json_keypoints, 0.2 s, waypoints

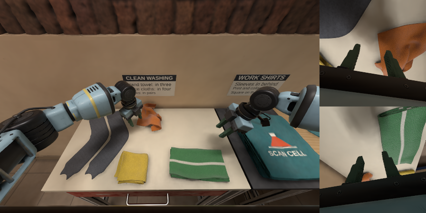R 456 -273 957, 5 34 -94, -100 8 -3, 40. L 567 130 892, 4 -8 -100, 80 -59 8, 54. Base. Head 0 44. Camera 139 0 1410, 72 0 -69, 0 -100 0
{"right": {"points": [449.7, -313.3, 1070.0, 486.1, -274.9, 958.1, 426.0, -270.3, 956.4]}, "left": {"points": [562.4, 140.1, 1011.2, 596.9, 108.1, 894.8, 537.5, 152.0, 888.7]}, "base": [0.0, 0.0, 0.000], "head": [-0.001, 0.767]}

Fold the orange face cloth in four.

{"right": {"points": [463.8, -320.3, 1069.6, 494.7, -269.6, 961.1, 434.5, -269.6, 960.6]}, "left": {"points": [590.3, 135.9, 1003.1, 618.3, 95.0, 887.7, 575.7, 155.1, 879.8]}, "base": [0.0, 0.1, 0.000]}
